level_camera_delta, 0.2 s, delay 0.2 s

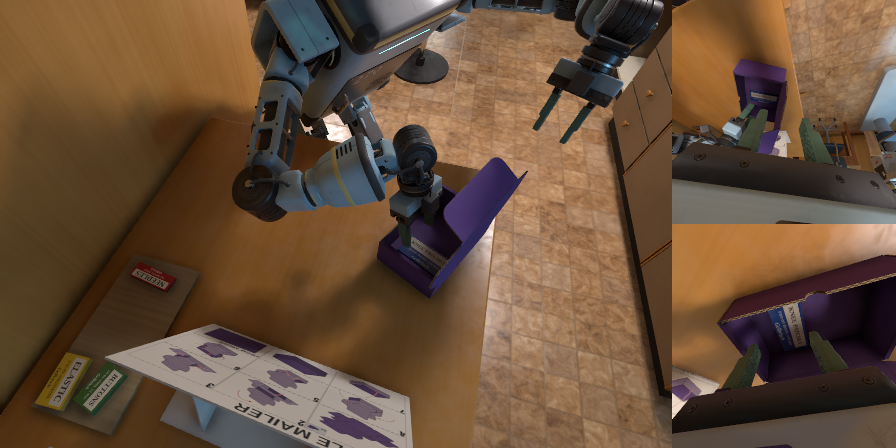R 183 691 464, 18 96 -20, 71 1 70, 69. L 430 512 582, -31 88 -35, 72 -2 -69, 45. Base. Camera 1544, 1 82 57, 100 -1 0

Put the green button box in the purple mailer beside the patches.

R420477434494552500500 L500500500 B500500500
